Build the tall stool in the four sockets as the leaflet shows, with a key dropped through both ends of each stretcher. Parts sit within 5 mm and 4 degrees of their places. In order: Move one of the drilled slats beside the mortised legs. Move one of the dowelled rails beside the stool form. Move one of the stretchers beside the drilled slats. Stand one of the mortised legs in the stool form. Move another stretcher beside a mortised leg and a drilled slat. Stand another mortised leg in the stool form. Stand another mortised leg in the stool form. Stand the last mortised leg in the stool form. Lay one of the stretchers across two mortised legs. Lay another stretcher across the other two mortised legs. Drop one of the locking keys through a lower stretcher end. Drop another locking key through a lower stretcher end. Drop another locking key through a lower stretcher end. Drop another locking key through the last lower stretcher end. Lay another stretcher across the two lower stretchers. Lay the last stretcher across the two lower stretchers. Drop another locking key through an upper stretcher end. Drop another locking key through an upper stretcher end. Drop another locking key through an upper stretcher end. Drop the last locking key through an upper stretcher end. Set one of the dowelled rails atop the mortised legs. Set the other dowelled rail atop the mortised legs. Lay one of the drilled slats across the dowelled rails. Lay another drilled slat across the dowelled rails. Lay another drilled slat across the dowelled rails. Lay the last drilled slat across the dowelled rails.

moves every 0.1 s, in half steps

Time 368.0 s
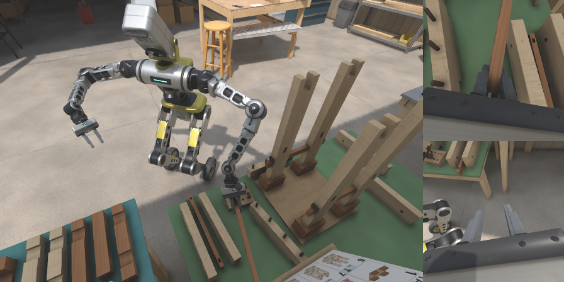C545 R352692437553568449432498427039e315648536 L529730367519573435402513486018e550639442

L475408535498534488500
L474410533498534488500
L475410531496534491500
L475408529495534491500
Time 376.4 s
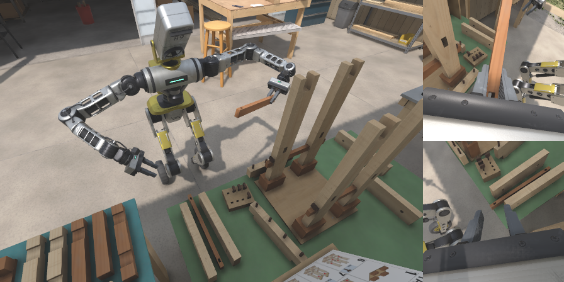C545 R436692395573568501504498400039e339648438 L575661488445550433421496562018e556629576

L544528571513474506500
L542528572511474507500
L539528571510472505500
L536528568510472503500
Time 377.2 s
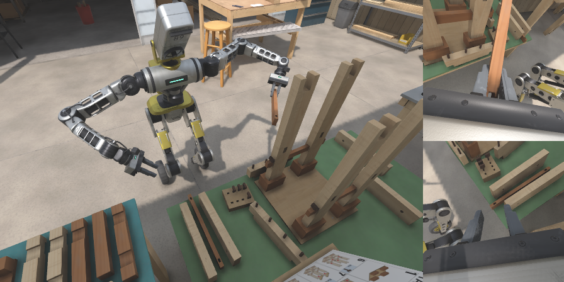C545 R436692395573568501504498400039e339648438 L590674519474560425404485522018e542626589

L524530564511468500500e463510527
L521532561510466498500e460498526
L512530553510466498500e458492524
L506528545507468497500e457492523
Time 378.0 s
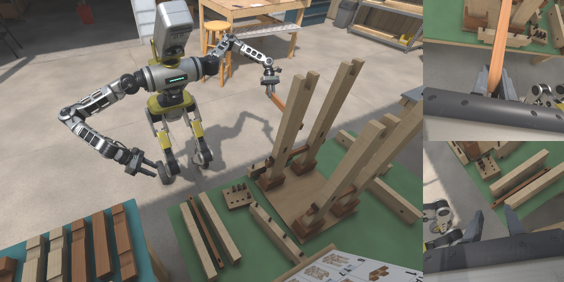C545 R436692395573568501504498400039e339647438 L593686536514571431405490470018e523624599

L478516500509468495500
L474514493508470493500
L470512483505470492500
L469510480504470492500
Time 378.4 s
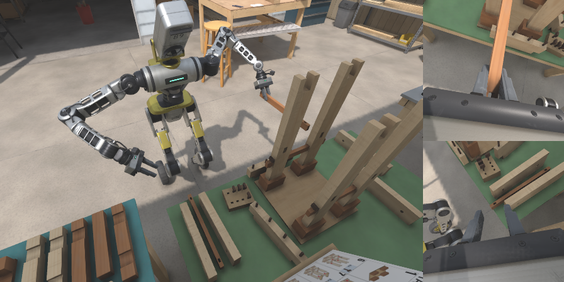C545 R436692395573568501504498400039e339647438 L587690534533574441415497447018e517614600

L473506480504476494500
L483502483503484497500
L498500477
L509500473
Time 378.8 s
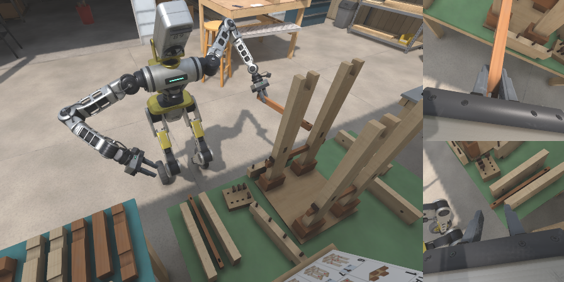C545 R436692395573568501504498400039e339647438 L585690530540575447421499439018e521601595

L512498476499500498500
L509498484
L503498490
hold
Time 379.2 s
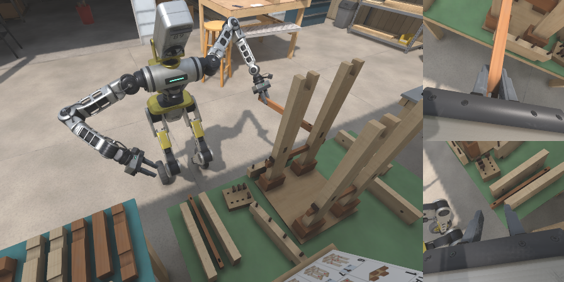C545 R436692395573568501504498400039e339647438 L586690527541574447421500439018e526599591

hold
hold
hold
L503498501
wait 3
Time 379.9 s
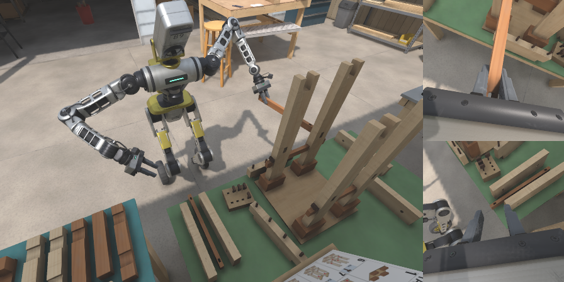C545 R436692395573568501504498400039e339647438 L586690527541574447421500439018e526599591

L504496494
L508492488
L510492488
L507496491
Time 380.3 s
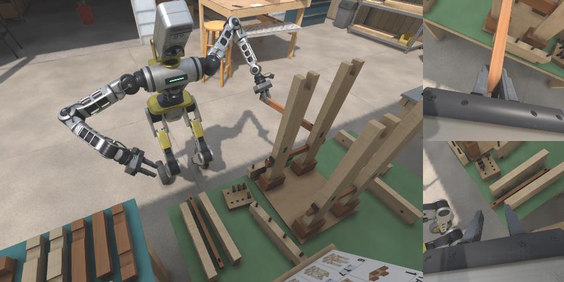C545 R436692395573568501504498400039e339647438 L588689525541574447421500439018e528598590

L504498492
L502498493
L500498494
L498498494
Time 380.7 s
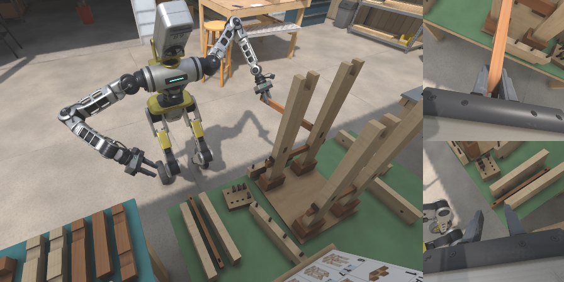C545 R436692395573568501504498400039e339647438 L588689524541574447421500439018e530597588

L496498495
L494498496
L494500496
L496500495
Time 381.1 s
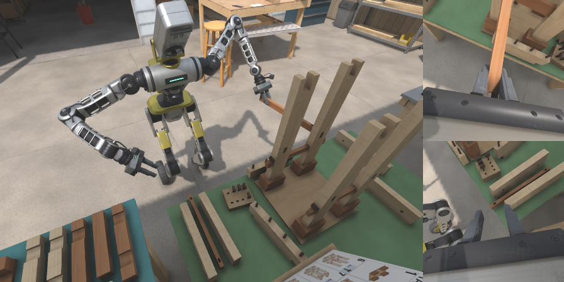C545 R436692395573568501504498400039e339647438 L588689523541574447421500438018e530595587

L498500494
L500498494
L502498493
L502500493
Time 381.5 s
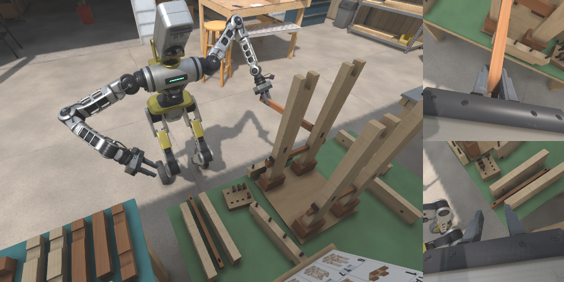C545 R436692395573568501504498400039e339647438 L588689522541574447421500438018e531594586

L502500495
hold
hold
hold
L510504503499506498500
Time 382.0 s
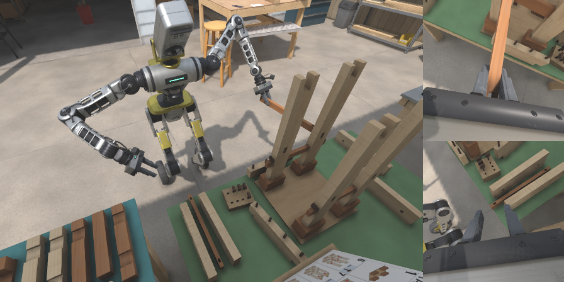C545 R436692395573568501504498400039e339647438 L588689522541574447421500438018e532595586

L522508507497510499500
L535506514497516499500
L543502522499520498500
L546500521499518498500
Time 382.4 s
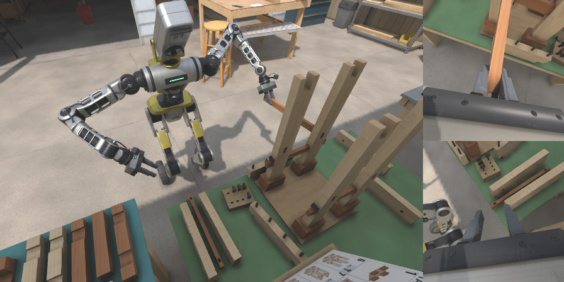C545 R436692395573568501504498400039e339647438 L595690525536573443415500447019e528610595

L544500515499516498500e513552506
L537500507499514498500e518530497
L529498502500510500500e516520496
L515498499e511510496
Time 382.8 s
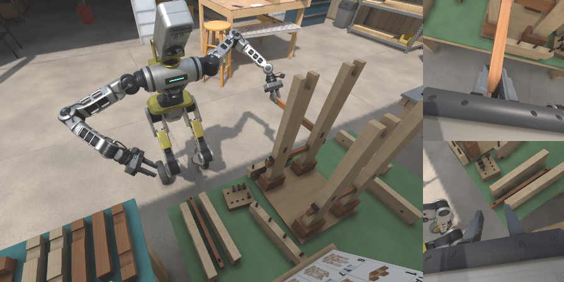C545 R436692395573568501504498400039e339647438 L603690527530573439410500455019e531618595

Le502504499
hold
hold
L515498471
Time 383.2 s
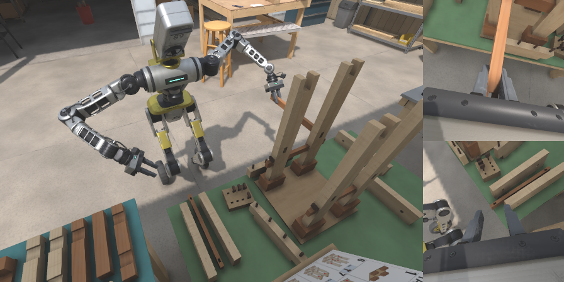C545 R436692395573568501504498400039e339647438 L604690527530573439410500456018e532618595

L528498444
L534498432
L533498434
L532496432
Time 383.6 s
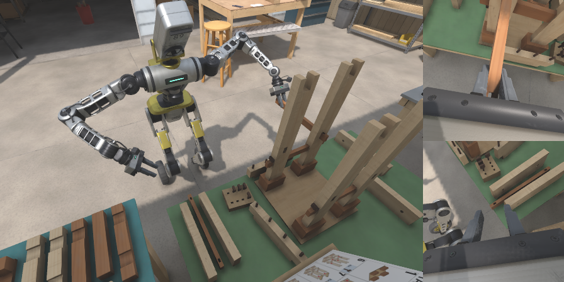C545 R436692395573568501504498400039e339647438 L610690514530574439410500456019e543618588

L532496432
L532496432
L533498434
L533498434
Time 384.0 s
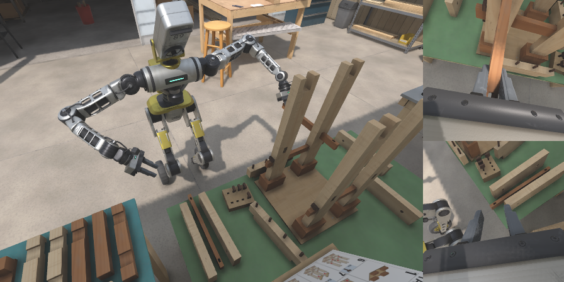C545 R436692395573568501504498400039e339647438 L617689500530574439410500456018e553620578

L533498434
L532498432
L532498432
L532498432
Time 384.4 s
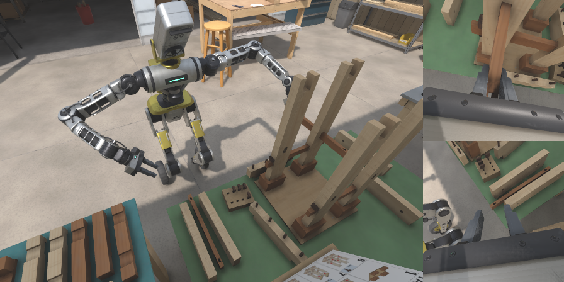C545 R436692395573568501504498400039e339647438 L625690485530574440410500456018e561625568

L533498434
L531498439
L527498447
L521498458
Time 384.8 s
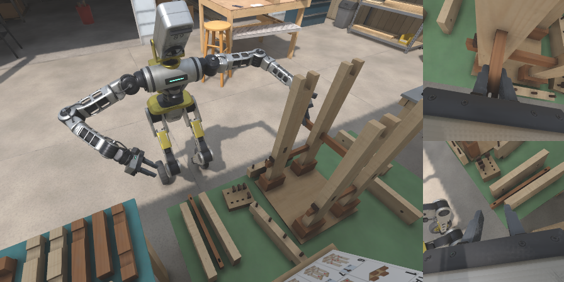C545 R436692395573568501504498400039e339647438 L631690472529574439410500456018e567632557

L515500471
L509498484
hold
hold
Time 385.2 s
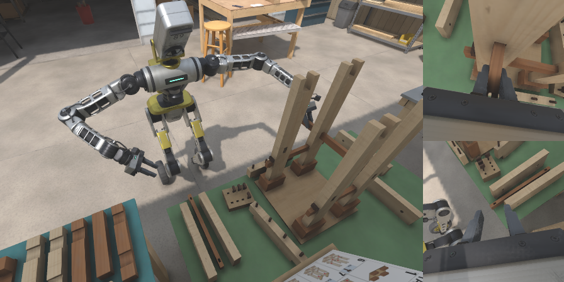C545 R436692395573568501504498400039e339647438 L633690468530574439410500456018e568634553

hold
L500498496
L504498492499498498500
L505498490
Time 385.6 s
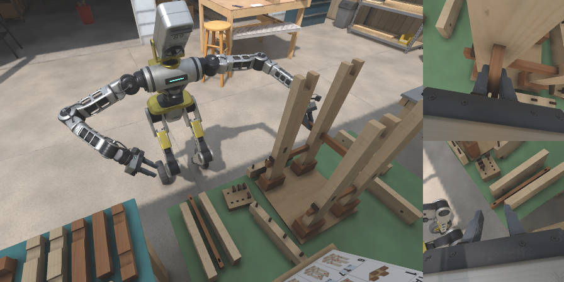C545 R436692395573568501504498400039e339647438 L634690467530574440411500455018e568635552

L504498492
L502498495
L503498497
hold
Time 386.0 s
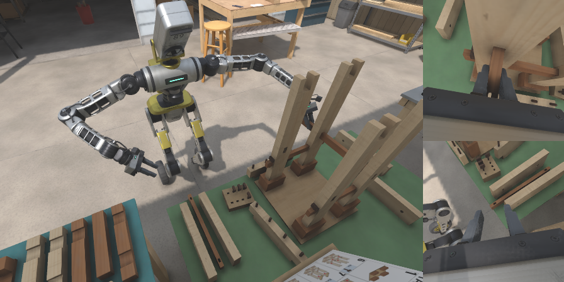C545 R436692395573568501504498400039e339647438 L634690466530574440410500455018e569635551

L502498499497502499500
L502498499
hold
L502498499499502498500
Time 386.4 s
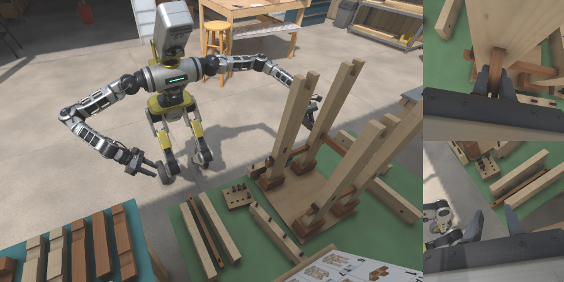C545 R436692395573568501504498400039e339647438 L634690466530574439410500456018e569635550

hold
L501498497
L500500496
L502500493498500501500
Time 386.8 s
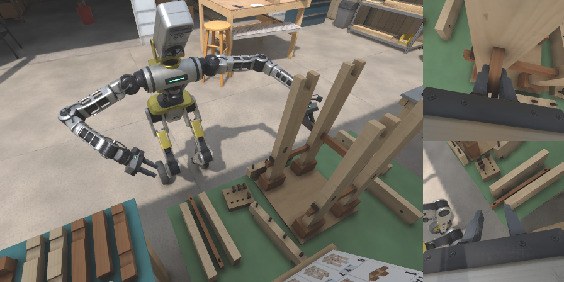C545 R436692395573568501504498400039e339647438 L635690465530574439410500456018e569635550

L502498493498498501500
hold
L500500500499500498500
L500500500
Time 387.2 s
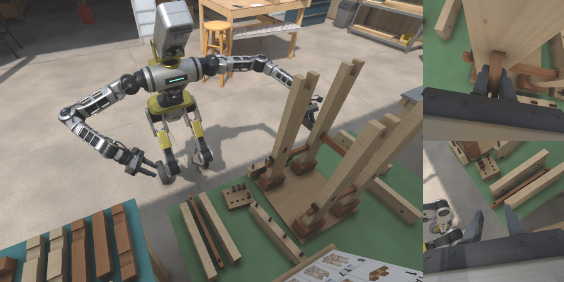C545 R436692395573568501504498400039e339647438 L635690465530574439410500456018e569636549

hold
hold
hold
L505498490
L508498482
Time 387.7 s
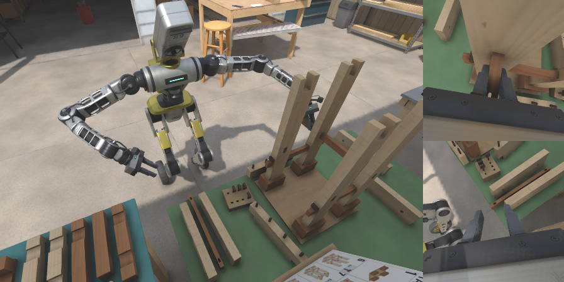C545 R436692395573568501504498400039e339647438 L636690463530574439410500456018e569636548

L508498482
L506498487
L504498492
L503500497500500500510
